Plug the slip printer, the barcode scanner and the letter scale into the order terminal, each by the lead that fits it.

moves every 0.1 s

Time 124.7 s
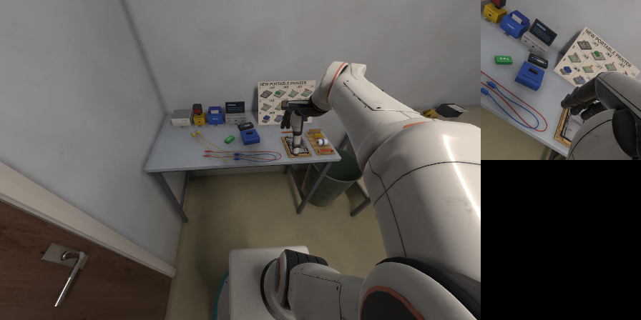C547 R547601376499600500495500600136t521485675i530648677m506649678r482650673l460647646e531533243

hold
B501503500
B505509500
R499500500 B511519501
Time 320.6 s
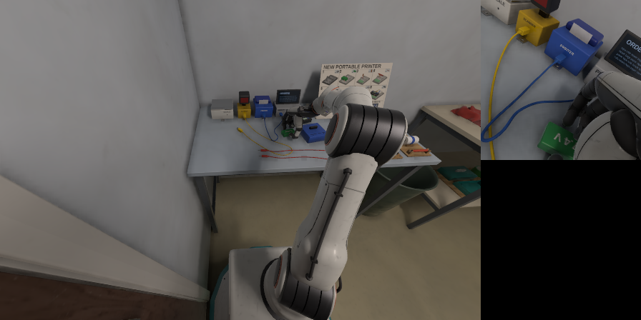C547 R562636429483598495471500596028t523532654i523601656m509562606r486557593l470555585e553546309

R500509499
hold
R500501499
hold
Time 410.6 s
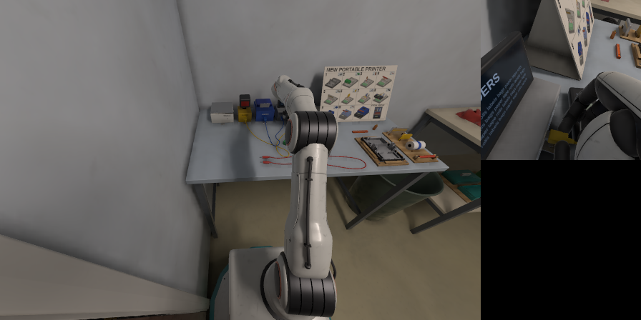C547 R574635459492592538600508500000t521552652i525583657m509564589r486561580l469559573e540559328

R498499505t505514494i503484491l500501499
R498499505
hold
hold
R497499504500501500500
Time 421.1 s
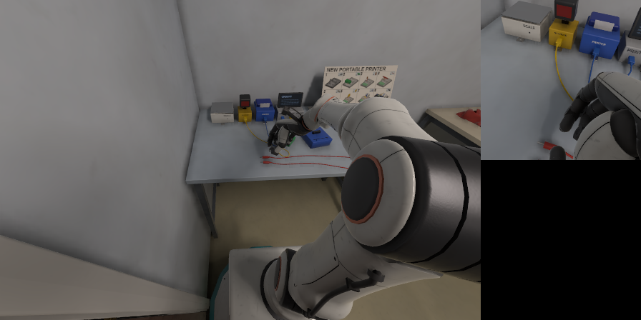C547 R531624384457589483497518598012t524543655i525590657m509561606r486557594l470556584e537531268

R492526501501497497500t500505499i500496499m500500498r500500498l500500499
R491532502500497497500t500502500i500499500m499500500r500499500l500500501
R495525501t500503499i500498499m500500499r500500499l500500499
R499516500t501505498i501495498m500500496r500500496l501500496
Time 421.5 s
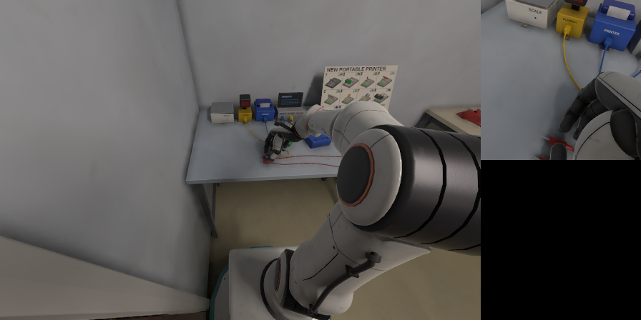C547 R528635384460590481494518598007t524547654i525588656m509561605r486557593l470556584e538531273

R500513499t501506498i501494497l501501496
R500510499t500498501i500501501m500501502r500500502l500500502
R500505499501500500500t499495502m500500503r500500503l500500503
Rm500500503r500500503
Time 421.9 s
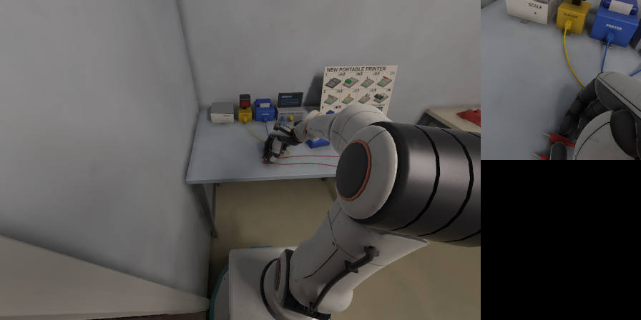C547 R528639384460590482494518598005t525548654i526586655m509562604r486557593l470556584e538531274

Rm500500502l500500501
Ri499502502
hold
hold
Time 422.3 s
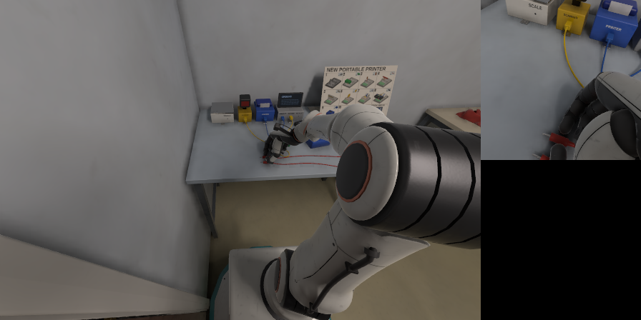C547 R528639384460590482494517598007t524546654i525586656m509561605r486557593l469556584e538531274

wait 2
R500499500
Ri499503501
Ri499502501
hold
R501500499
Rt500503500i500498500
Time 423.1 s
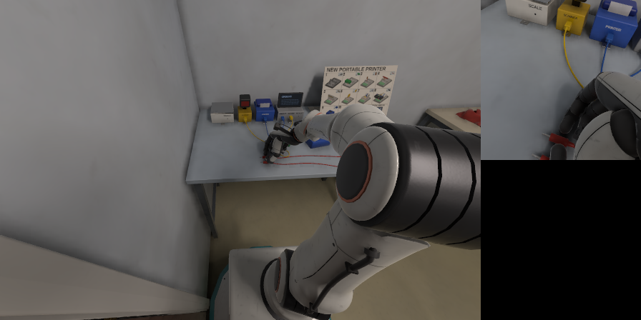C547 R528639384460590482494517598008t524546654i525588657m509562606r486557593l469556584e538531274

Rt500505500i500495500
Ri501495500
Rt500503501i501495500
Rt500502501i501495500
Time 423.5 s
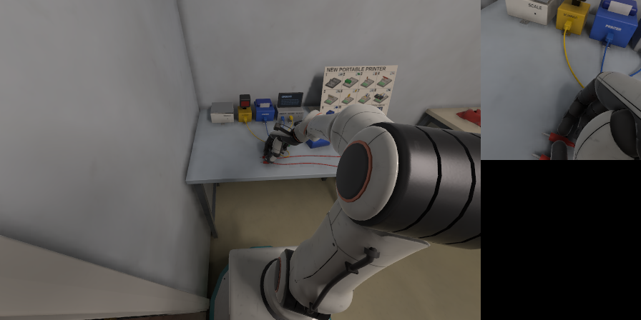C547 R528639384460590482494517598000t524551655i526582657m509562606r486557593l469556584e538531274

Rt500503500i500495500
Rt500504500i500494500
Rt500504500i500494500
Rt500501498i500498498m499500499l501500500
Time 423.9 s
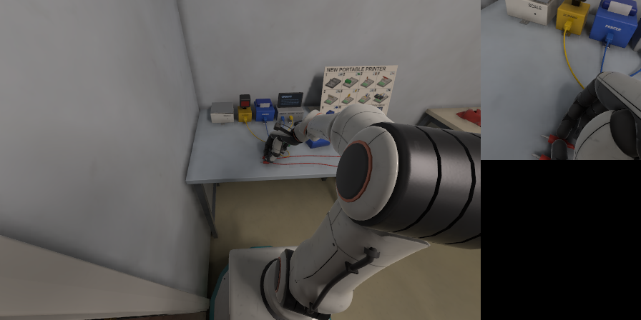C547 R528639384460590482494517598000t524552656i526578659m509561605r486557593l469556584e538531274

Rt501504497i501496496m500500496r500501497l501500497
Rt501505496i501495496m500499495r500500496
Rt501507497i501493497m500500495r500500496l501501496
Ri501494497m500500495r500500496l501501496
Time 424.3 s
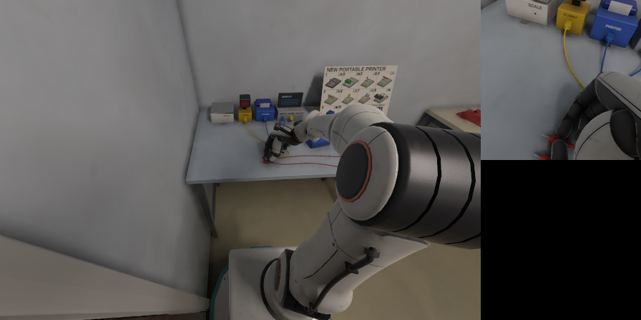C547 R528639384460590482494517598000t524552655i526578657m509561600r486557589l470556580e538531274

Rt501504498i501496498m500500495r500500496
R500497500m500500496r500501496l500501497
R501486500500501500500m500501496r500501496l500501497
R502473502500503499500
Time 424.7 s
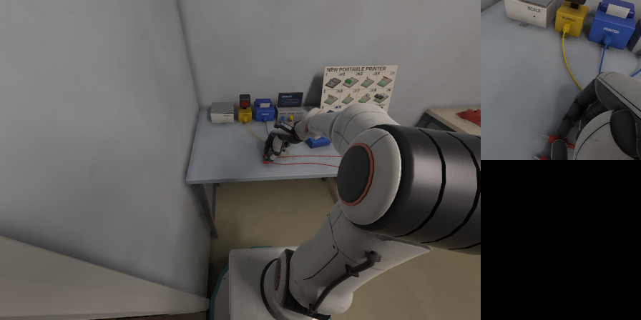C547 R528636384460590482496517598000t525552655i526578657m509562594r486558584l470558576e538531273

R506460505500507498500t500505498m500501498r499502498l500501498
R511455510500511497500i501495497m500501498r499502498l500501498
R517462515500515498500t501506498i501494497m500501497r499502498l500501498
R521476520500516499500t501507497i501493496r500502498
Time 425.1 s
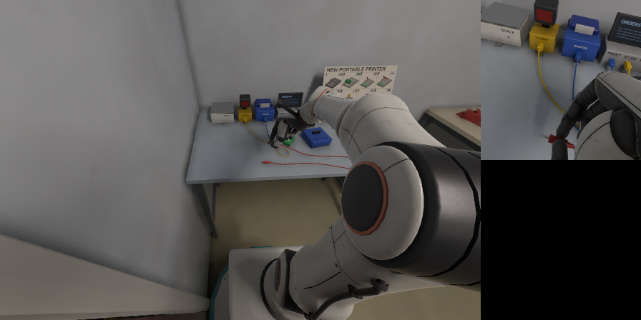C547 R534619390460591490514517597000t524552655i526578657m509563591r486560581l469559574e537530266

R524485523500518500500t501508497r500502498l500500499
R525491523500518500500t501509496i501492496l500500499
R526493523500518499500m500501499
R526493524500518499500
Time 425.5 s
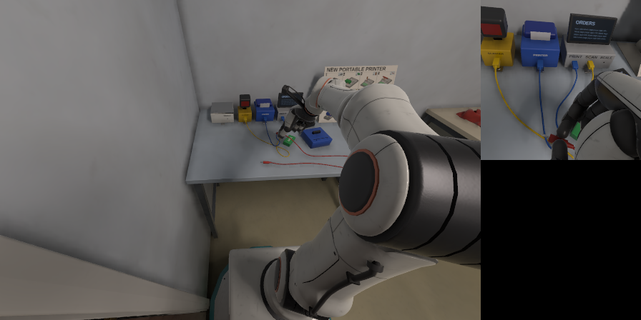C547 R545615401459591500539518590000t524552655i526578657m509564589r486561580l469559573e538531270

R525492523501519499500
R525493523501519499500
R525493523501519499500
R525494524500518499500
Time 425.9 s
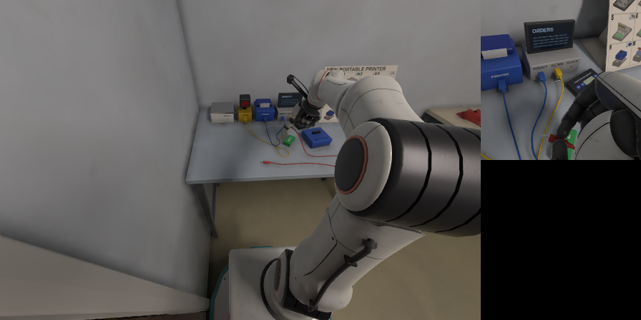C547 R556612411460591511563518576000t524552655i526578657m509564589r486561580l469559573e539531276

R525494524500518499500
R525497525500519499500
R524501526501519499500
R523505527501518499500
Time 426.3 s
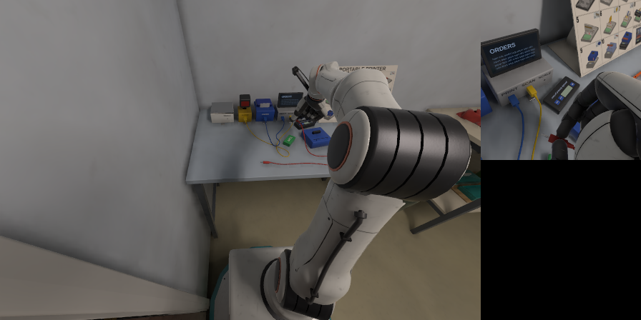C547 R567612423465591521581518556000t524552655i526578657m509564589r486561580l469559573e541533286

R523508528501519499500
R523510528500519499500
R523510528500519499500
R523511528501518499500
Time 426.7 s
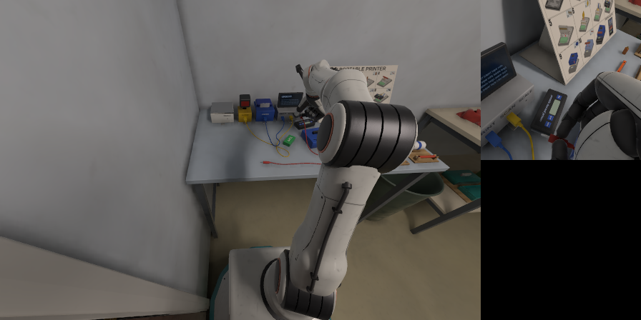C547 R577615436472591530593518531000t524552655i526578657m509564589r486561580l469559573e544539299

R522515530502518499500
R521519531502518500500
R516525529502515500500
R511529524503510499500
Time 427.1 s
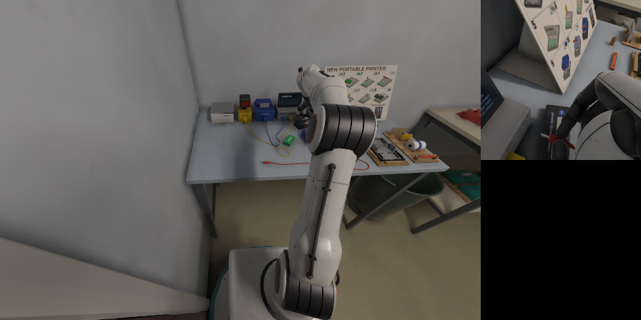C547 R585623448479591537598518511000t524552655i526578657m509564589r486561580l469559573e546548315

R505527514503505499500
R501522506
R500513501
Rt501507497r500500499
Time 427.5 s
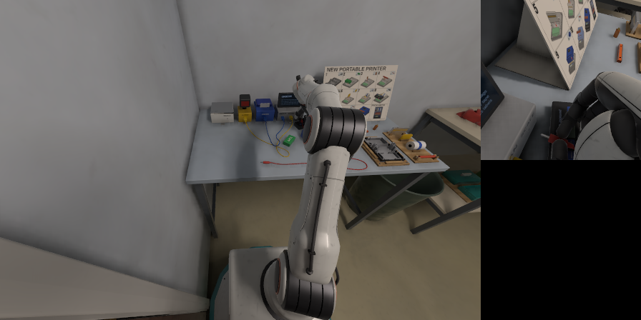C547 R586633452481590540598517507000t524552655i526578657m509564589r486561580l469559573e547552320

Rt500506497i501493496
R499499499500501500500t500504498i501496497
Rm500499501r500500501l501500501
Rm500499502
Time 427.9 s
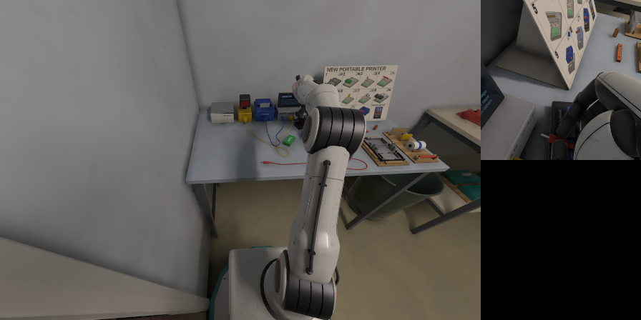C547 R586632452482590540598517506000t524552655i526578657m509564589r486561580l469559573e547552320

Rm500499503r500499502l501499502
hold
R500498499
hold
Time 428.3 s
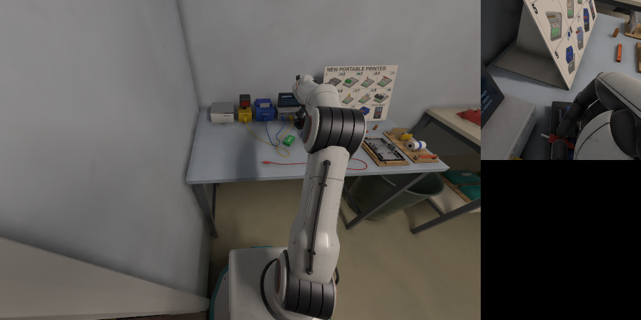C547 R586632452482590540598517506000t524552655i526578657m509563592r486560582l469558574e547552320

hold
hold
R501501506499501500500
R501504512498503500500
R500505510i501495498
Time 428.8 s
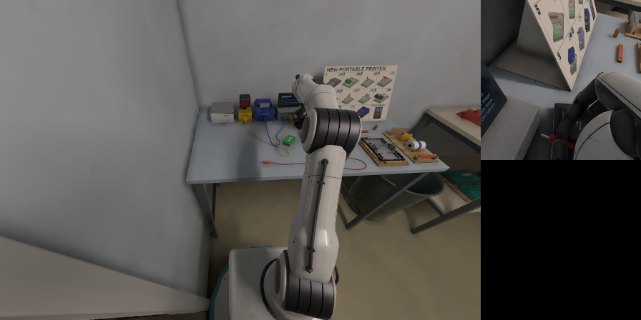C547 R587633454482590539598517505000t524552655i526578657m509563592r486560582l469558574e547555324

Rt500505498i501494497m500500499r499500499
Ri501495498r499501499l500501499
Rt500504499
Rm500500501l501500500
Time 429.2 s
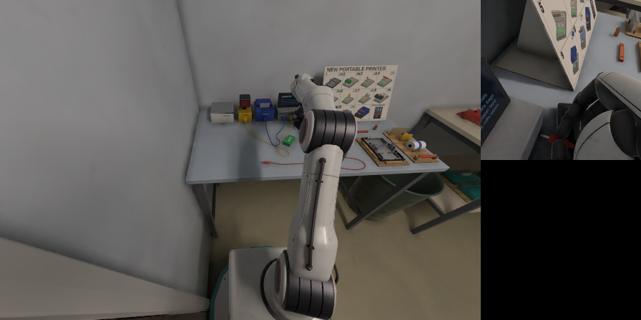C547 R587634456483591538598517503000t524552655i526578657m509563591r485561581l469559574e547556325

R500499501t500504498r500499501
R500499502l501499501
R499499503
R499499504
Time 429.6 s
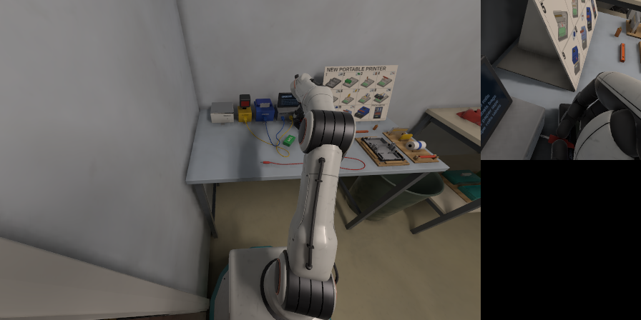C547 R586634457483591538598517503000t524552655i526578657m509563592r486560582l469558575e547557325

R499499505
R500499505
R500499504
Rt502505498
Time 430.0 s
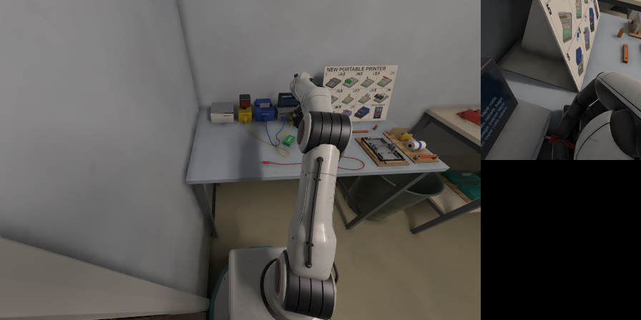C547 R587634459483591538598517503000t523552655i526578657m509563592r486560582l469558575e547559327

R499499501i501494497m500500499r500501499l500501499
Rt502506497i501493496m500501498r500501498
R500499499t502507497r500501498l500501498
Rt502508497i501492496m500500498r500501498
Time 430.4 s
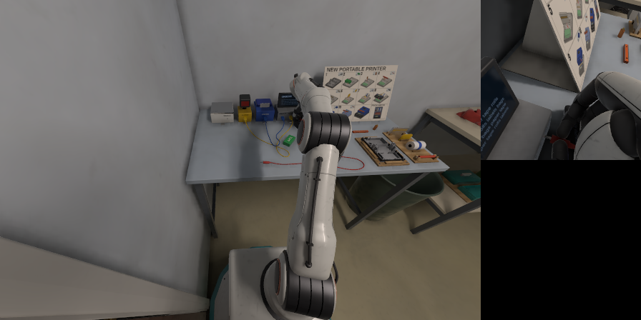C547 R586634459483591538598517503000t524552655i526578657m509564590r486561581l469559573e547559327

Rm500500499
hold
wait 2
Rt502508496
R499499499500501500500t502509496i502492495
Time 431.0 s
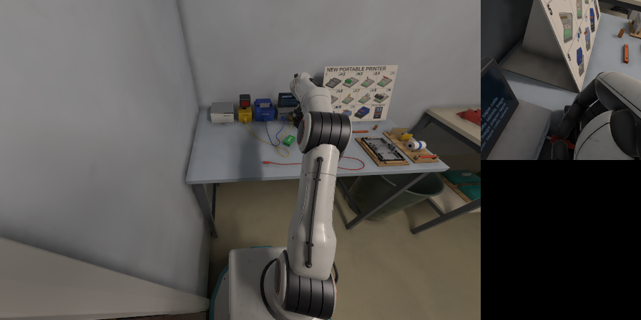C547 R586634459483591538598517503000t524552655i526578657m509564589r486561580l469559572e547559327

Ri502491495
R500499500
R500499502t502510495i502490494
R500499504
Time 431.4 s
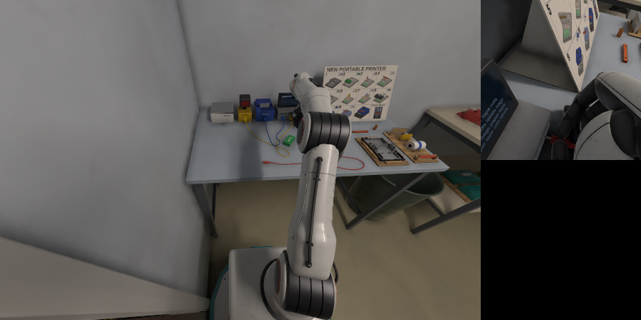C547 R586634459483591538598517502000t524552655i526578657m509564589r486561580l469559572e547560328

R499499505t503512494i502488493
R499499505t503514494i502487492
R499499504t504516493i503485491
R500499504t504517492i503483490
